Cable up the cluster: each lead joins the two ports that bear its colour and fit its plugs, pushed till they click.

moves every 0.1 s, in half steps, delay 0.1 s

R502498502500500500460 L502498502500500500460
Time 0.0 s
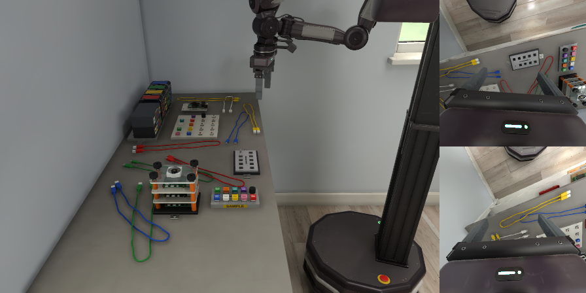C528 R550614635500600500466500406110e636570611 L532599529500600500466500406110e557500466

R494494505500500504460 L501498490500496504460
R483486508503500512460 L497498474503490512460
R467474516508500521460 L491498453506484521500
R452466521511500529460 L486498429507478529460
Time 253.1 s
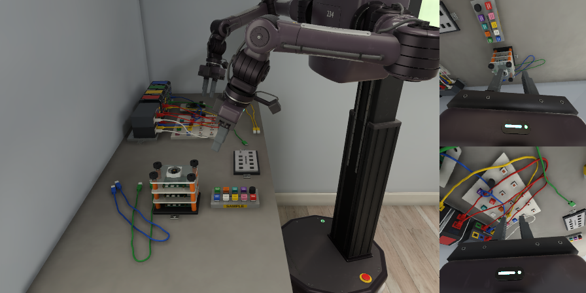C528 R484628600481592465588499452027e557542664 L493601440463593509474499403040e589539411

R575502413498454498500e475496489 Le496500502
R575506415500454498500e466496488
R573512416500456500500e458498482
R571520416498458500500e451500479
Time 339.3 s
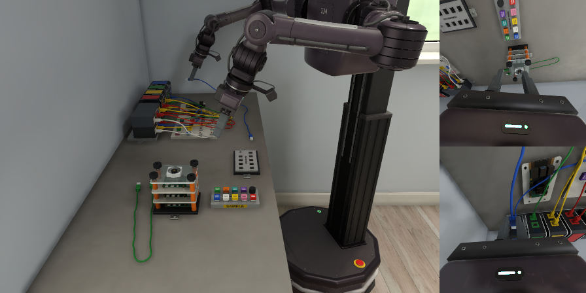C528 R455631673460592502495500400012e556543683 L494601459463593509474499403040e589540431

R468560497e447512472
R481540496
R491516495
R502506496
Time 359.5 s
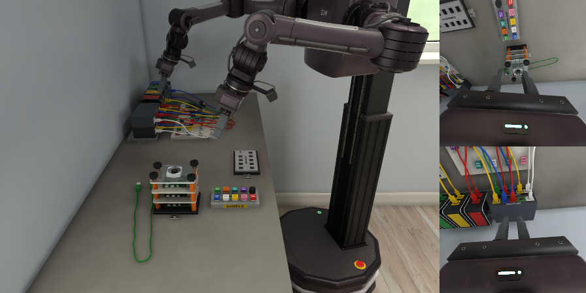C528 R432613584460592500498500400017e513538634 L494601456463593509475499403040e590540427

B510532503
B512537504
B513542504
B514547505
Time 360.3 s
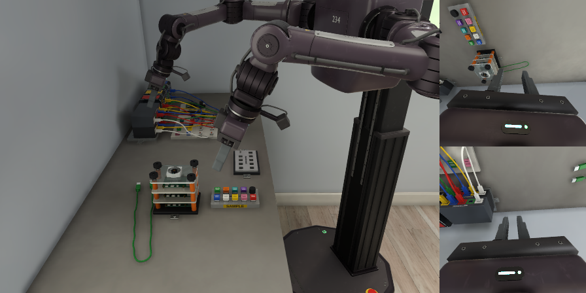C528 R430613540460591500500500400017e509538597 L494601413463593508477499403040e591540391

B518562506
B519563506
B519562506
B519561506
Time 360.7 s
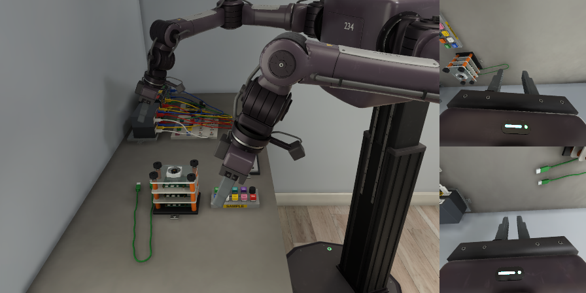C528 R428613508460592499502500400017e507538566 L495601382463593507479499402040e592540361

B518559506
B517556505
B516552505
B514548505
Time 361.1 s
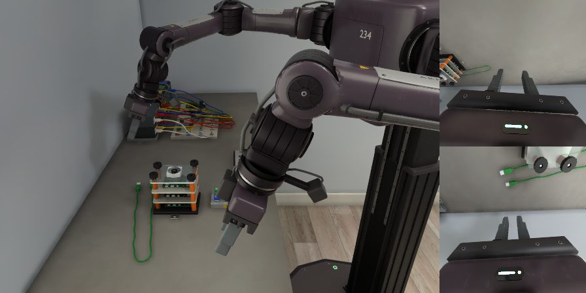C528 R428613477460592499504500400017e505538537 L497601352463593507480500402040e594540334

B513544504
B512538503
B510532503
B508526503
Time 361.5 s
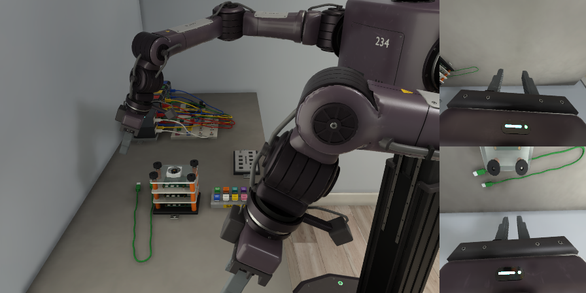C528 R428613455460591498505500400017e504538515 L498601332463593507482500402040e596540313

B506519502
B503512501
hold
hold
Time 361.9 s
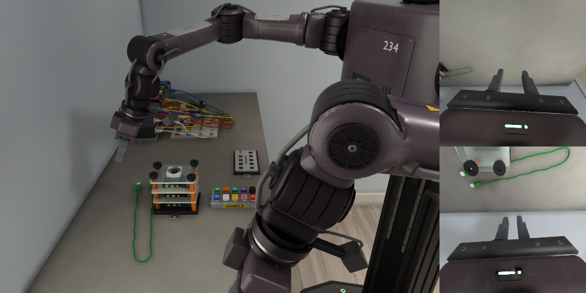C528 R428613447460592498506500400017e504538505 L499601323463593506482500402040e597540303

hold
hold
hold
hold
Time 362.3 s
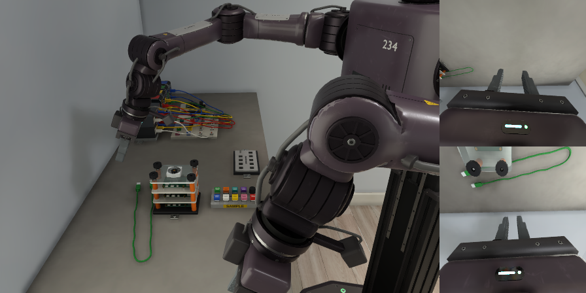C528 R428613448460592497506500400017e504538505 L499601324463593506482499402040e597540303

hold
hold
hold
hold
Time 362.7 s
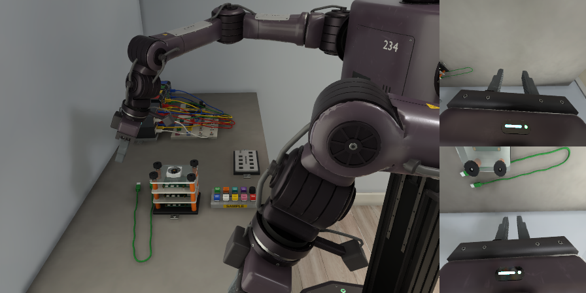C528 R428613447460592498506500400017e504538504 L499601324463593506482499402040e597541303

R512498483500498500500
R524498459500494500500
R537500432500490500500
R547500410500488500500
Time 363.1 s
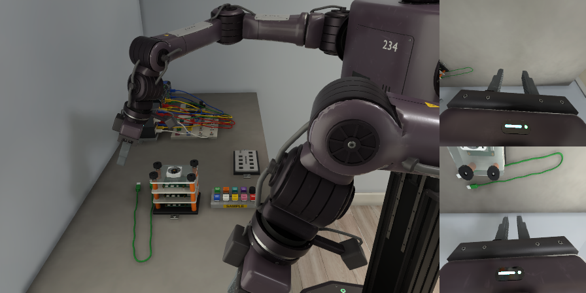C528 R431613441460591496509500400017e503538503 L499601324463593506482499402040e597540303

R554504402500488500500e490504441
R555512399500488500500e491504433
R552532404500488500500e494512430
R547552412500490500500
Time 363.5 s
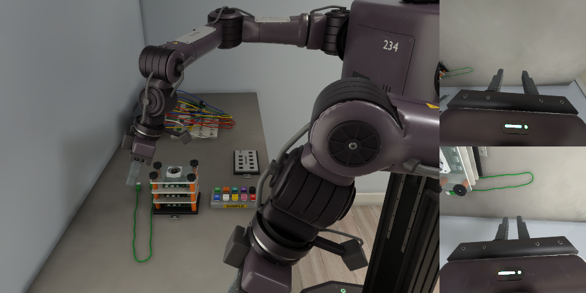C528 R442615419460591493518500402017e501538491 L499601324463593506482499402040e597540303

R535578434498492500500
R525596453498494502500
R517602472
R512598483500498500500e510552461
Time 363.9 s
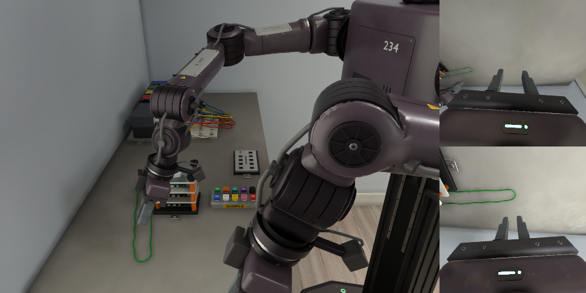C528 R449634404460591491523500403017e501547479 L499601324463593506482499402040e597541303

R507574493e509536473
R504548500498498500500e506524483
R502522502
hold
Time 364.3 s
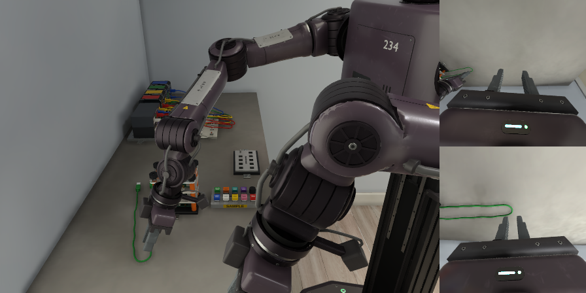C528 R450649402461591490525500403017e503556474 L499601324463593506482499402040e597540303

R502498504
hold
R500500502
R496510502500502500500
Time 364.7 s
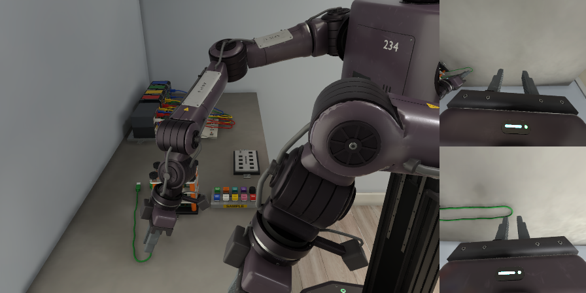C528 R450649402461591490525500403017e503556474 L499601324463593506482499402040e597540303

R490522505500504500500
R488530503500506500500
R488532501
R488528501500502502500
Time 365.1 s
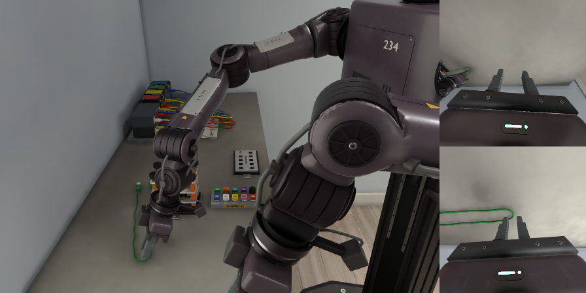C528 R448655402461591491521500402017e504559471 L499601324463593506482499402040e597540303

R490522503
R494514503
R500508502
hold
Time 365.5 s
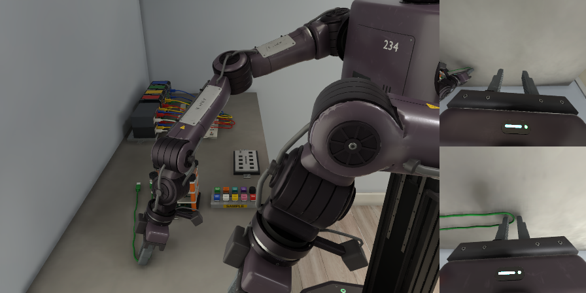C528 R445660402460591492521500402017e505562468 L499601324463593506482499402040e597540303

R502500504500500500482
hold
hold
hold
hold
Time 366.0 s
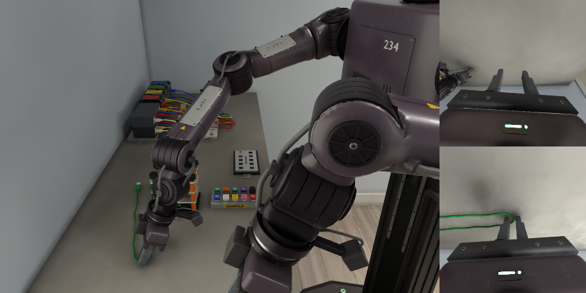C528 R445660402460591491521500402003e505562468 L499601324463593506482499402040e597540303

hold
hold
hold
R499480506500498500500
R495458509500496500500
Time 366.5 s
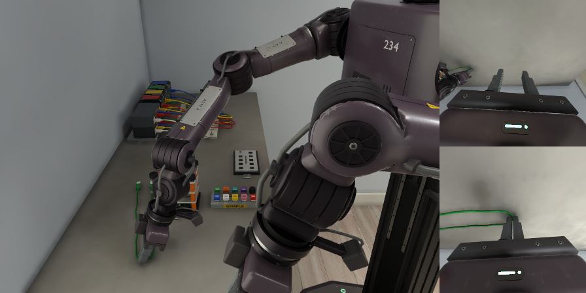C528 R445660402460591492521500402002e506562468 L499601324463593506482499402040e597540303

R491434511500492500500
R489418513500486498500e484450524
R488410515500484498500e487446528
R486410516500484500500e491452527
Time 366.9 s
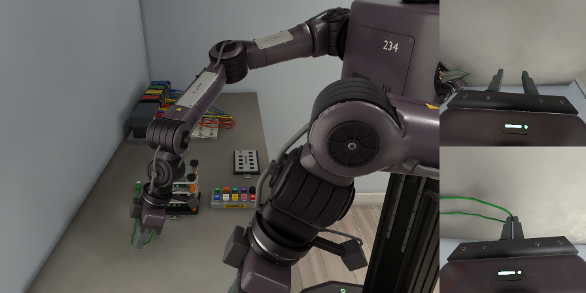C528 R443644404461591488529500404002e502551476 L499601324463593506482499402040e597541303

R486410516500484500500e495456525
R487410513500482500500e496454521
R489410511500482500500e500452518
R491410513500480500500
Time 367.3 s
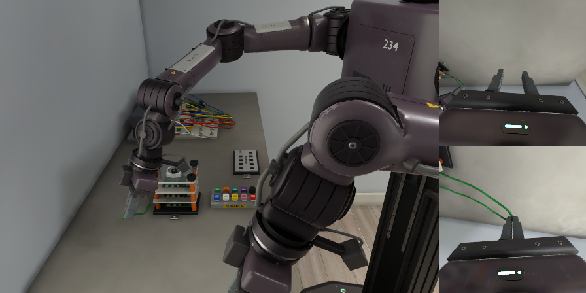C528 R440627407463591484540500408002e501543481 L499601324463593506482499402040e597540303

R493408509498478500500
R495410509500478500500
R497410508500476500500
R497408506500474500500e506458501
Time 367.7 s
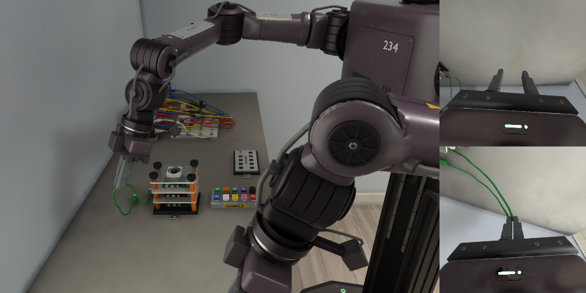C528 R438607409466591478554500416002e501533487 L499601324463593506482499402040e597541303

R500408504500472500500e508456497
R504410502498470500500e510454497
R510410503498466500500e510460495
R520412502500462498500e511462491
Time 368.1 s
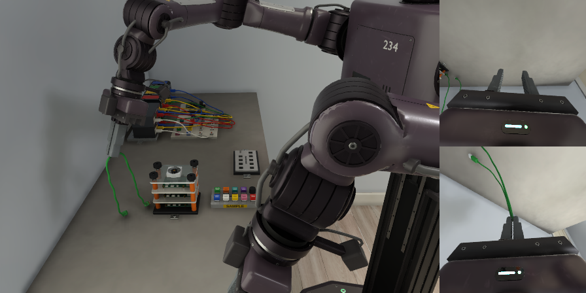C528 R438584409472591469574500432002e504521489 L499601324463593506482499402040e597541303

R534418498500456496500e513460487
R548426495500448496500e517452486
R560440496502446496500e521448486
R570452494502444496500e522448482
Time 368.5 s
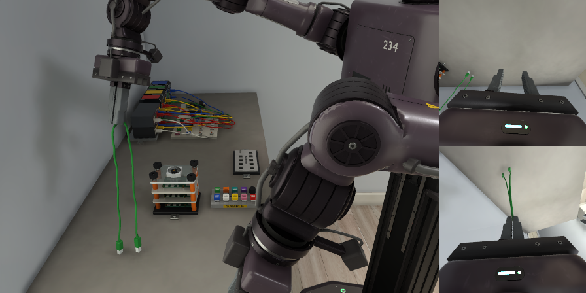C528 R444569408485591462591498458002e507514489 L499601324463593506482499402040e597540303

R576464494504444496500e524452477
R578472496505444493500e525458475
R582480497505444493500e521464472
R583484501506444495500e525462471
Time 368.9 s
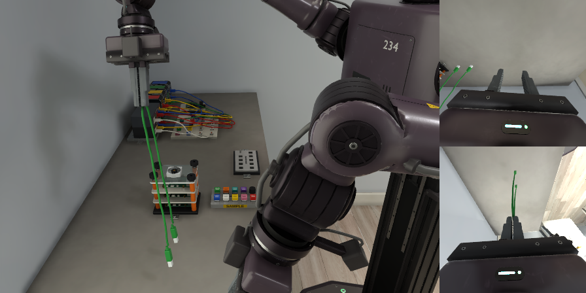C528 R462560406507593463600494505002e513500485 L499601324463593506482499402040e597540303

R581488507508444495500e531460470
R582490513510444497500
R580494517510446497500
R581496519510444499500
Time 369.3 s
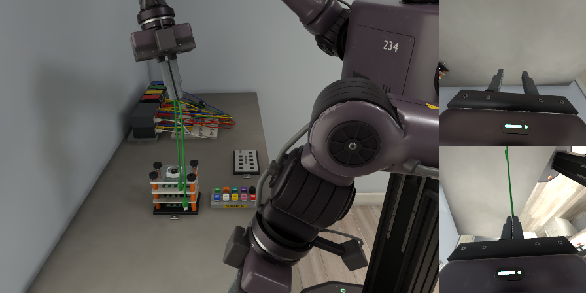C528 R480557407523594476588490546002e521492481 L499601324463593506482499402040e597540303

R579498524510444501500
R579500528510444501500
R578502532510444503500
R572504530511448505500
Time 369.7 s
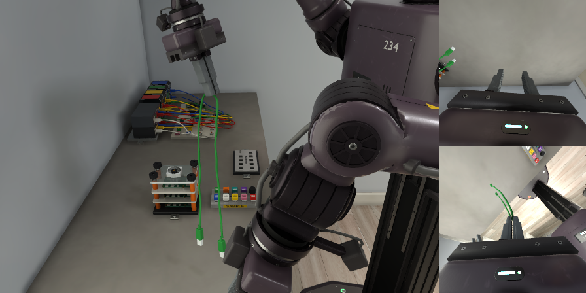C528 R495557411529595492565486575002e527485478 L499601324463593506482499402040e597540303

R557504526508460503500
R540504518504472502500
R521502510502486500500
hold
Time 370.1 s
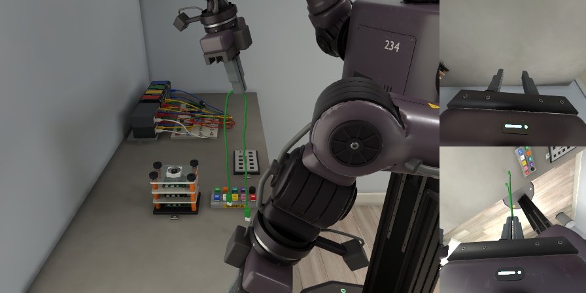C528 R508558416526596507538483591002e535479478 L499601324463593506482499402040e596540303

R500498504500500500500
hold
hold
hold
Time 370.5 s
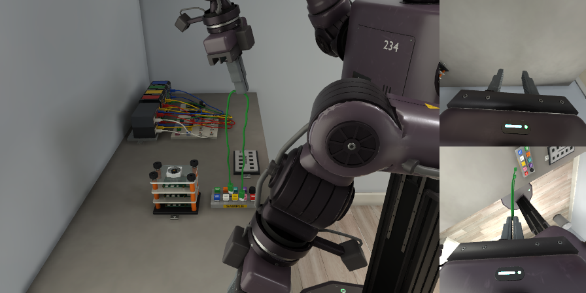C528 R508558416526596508537482591002e535479477 L499601324463593506482499402040e596540303

hold
hold
hold
hold
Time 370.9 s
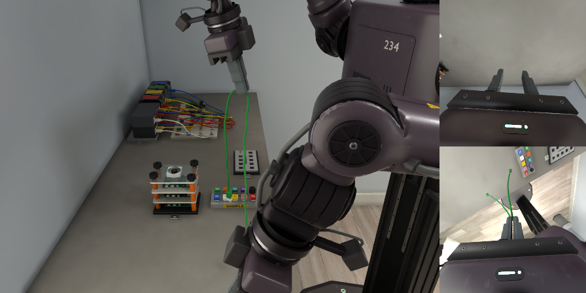C528 R508558416526596508537482591002e535479478 L499601324463593506482499402040e596540303

hold
hold
hold
B499497500
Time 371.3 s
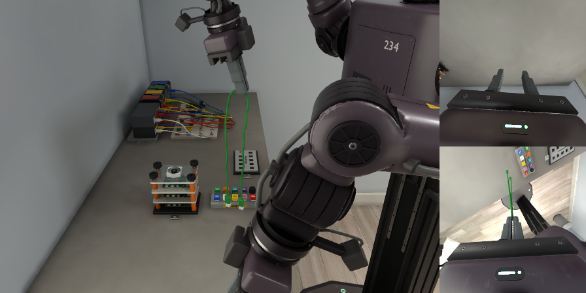C528 R508558416526596508537482591002e535479478 L499601324463593506482499402040e596540303

B497491499
B495483498
B493475498
B490467497
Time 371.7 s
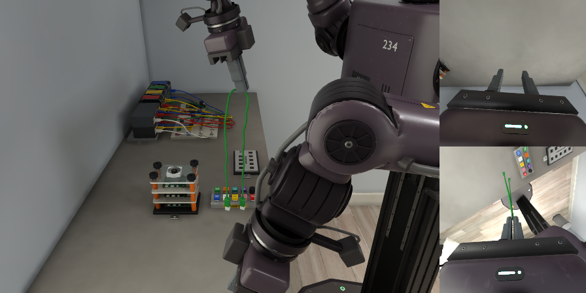C528 R508558419526596508538482591002e535479482 L499601327463593507482500402040e596540307

B488460496
B486455496
B484450496
B483445495
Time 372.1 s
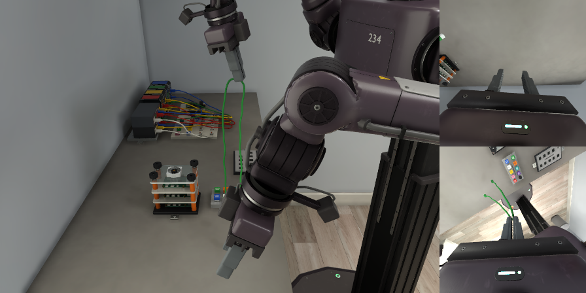C528 R507558440526596507539482591002e536479501 L497601347463593507481499402040e594540325

B482440494
B481437494
B480436494
B479434493
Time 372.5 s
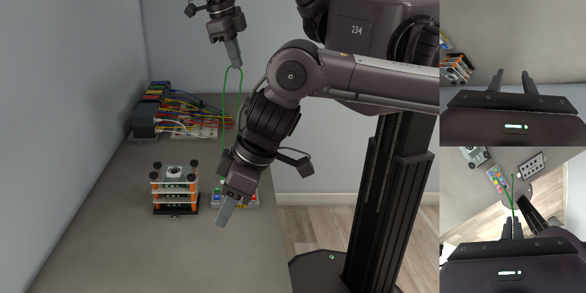C528 R507558468527596507540482590002e536479529 L496601376463593507479500402040e592540353

B479434493
B480436494
B481437495
B482440495
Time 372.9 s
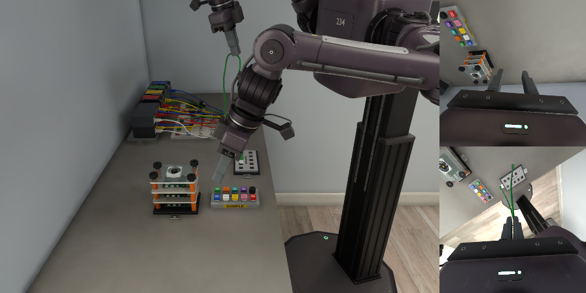C528 R508558505527596506542482589002e539479568 L494601413463593508477499403040e590541391

B483444495
B484449495
B486454495
B488460496
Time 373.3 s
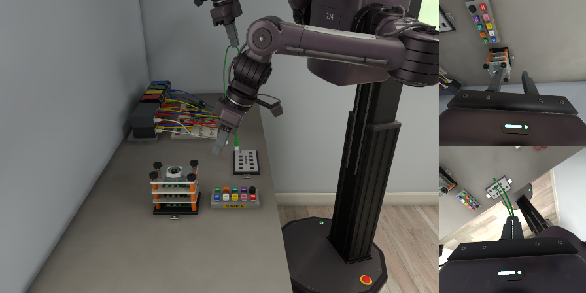C528 R509558532527596506544482588002e540479594 L493601441463593509476499403040e589541416

B490467497
B492475498
B494482498
B497490499
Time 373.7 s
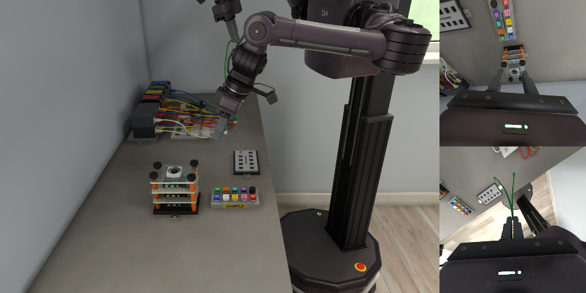C528 R510558547527596505544483588002e541479605 L493601455463593509475499403040e589541427

hold
hold
B500500500
hold
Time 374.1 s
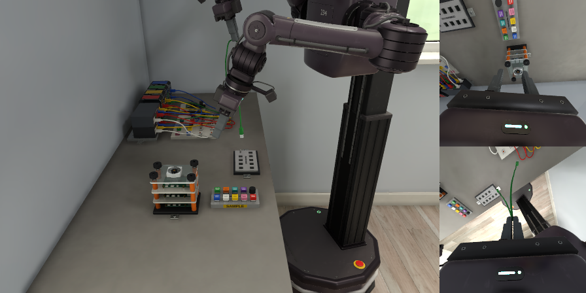C528 R510558549527596506544482588002e541479608 L493601458463593509475499403040e589541429

hold
hold
hold
hold
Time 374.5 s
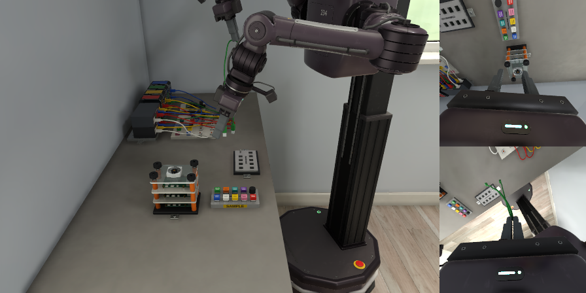C528 R510558549527596506544482588002e542479608 L493601458463593509474499403040e589540429

hold
hold
hold
hold
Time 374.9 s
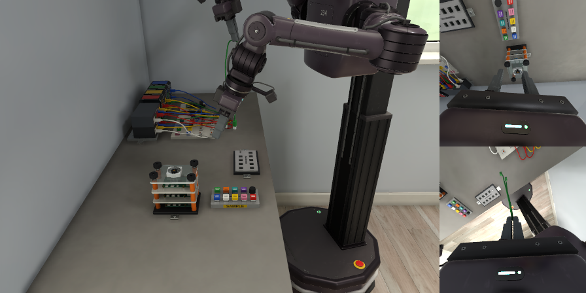C528 R510558549527596506544482588002e542479608 L493601457463593509474500403040e589541430

hold
hold
hold
hold
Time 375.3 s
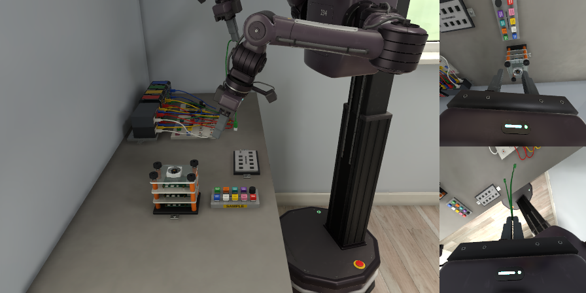C528 R510558549527596506544482588002e542479608 L493601458463593509474499403040e589540430

hold
hold
hold
hold
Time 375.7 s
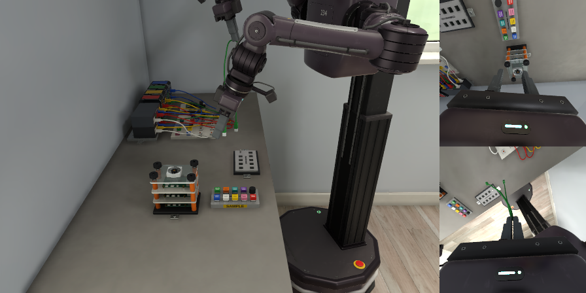C528 R510558549527596506544482588002e542479608 L493601458463593509474499403040e589540430

hold
hold
hold
hold
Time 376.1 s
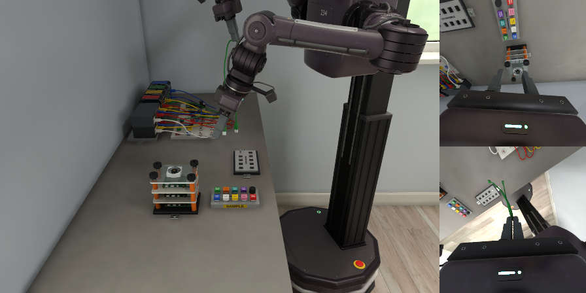C528 R510558549527596506544482588002e542479608 L493601458463593509474499403040e589540430

hold
hold
hold
hold
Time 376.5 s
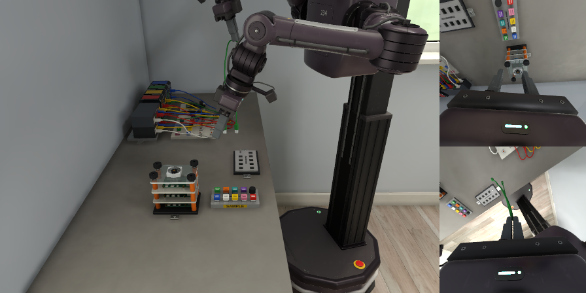C528 R510558549527596506544482588002e542479608 L493601458463593509474499403040e589540430

hold
hold
hold
hold
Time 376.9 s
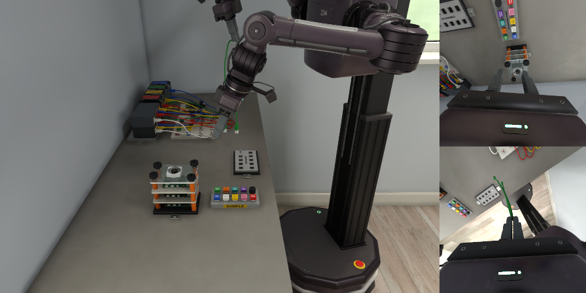C528 R510558549527596506544482588002e542479608 L493601458463593509474499403040e589540430

hold
hold
hold
hold
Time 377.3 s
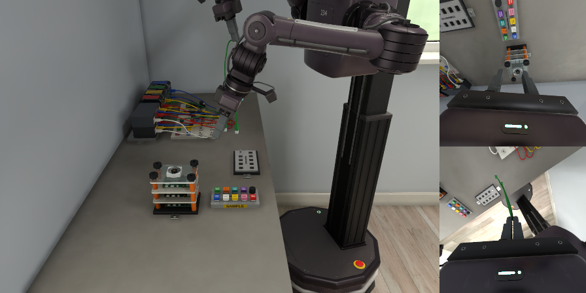C528 R510558549527596506544482588002e542479608 L493601458463593509474499403040e589540430

hold
hold
hold
hold
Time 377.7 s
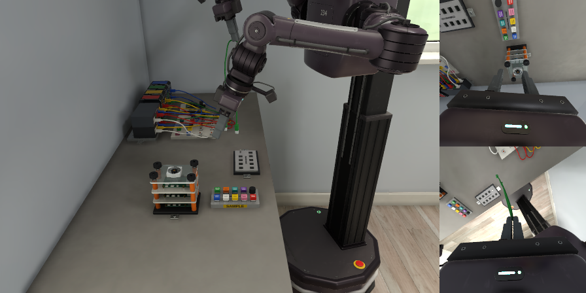C528 R510558549527596506544482588002e542479608 L493601458463593509474499403040e589540430

hold
hold
hold
hold
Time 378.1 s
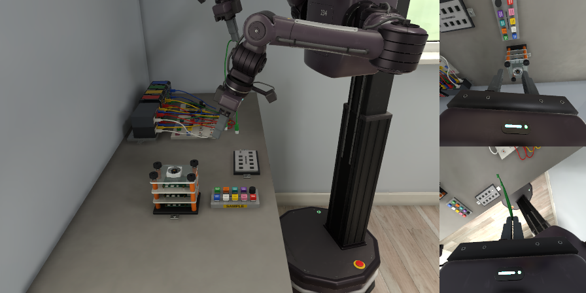C528 R510558549527596506544482588002e542479608 L493601458463593509474499403040e589540430

hold
hold
hold
hold
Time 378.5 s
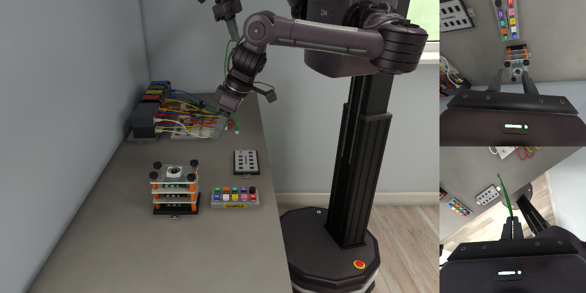C528 R510558549527596506544482588002e542479608 L493601458463593509474499403040e589540430

hold
hold
hold
hold
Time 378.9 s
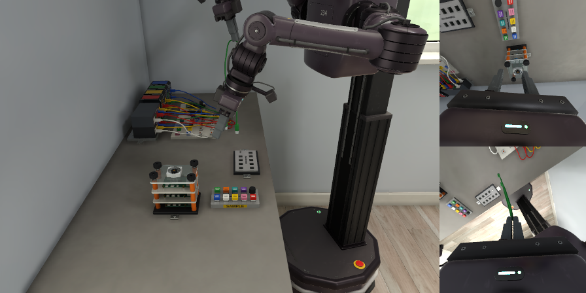C528 R510558549527596506544482588002e542479608 L493601458463593509474499403040e589540430

hold
R508518503494490501500
R516540502490478499500
R523558508485470496500
